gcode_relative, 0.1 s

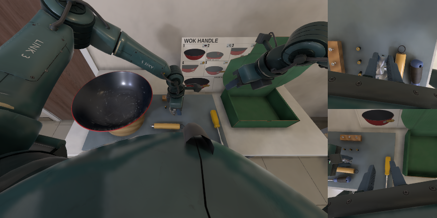R 469 -172 1056, 37 19 -91, 46 -89 0, 34. L 437 7 881, 0 -21 -98, -100 -1 1, 21. Base. Head 12 55. Camera 100 15 1365, 56 12 -82, 21 -98 0

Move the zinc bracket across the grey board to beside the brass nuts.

T2 G91 G1 X0.8 Y-0.3 Z-9.3 A0.0 B0.0 C0.0 S17.7
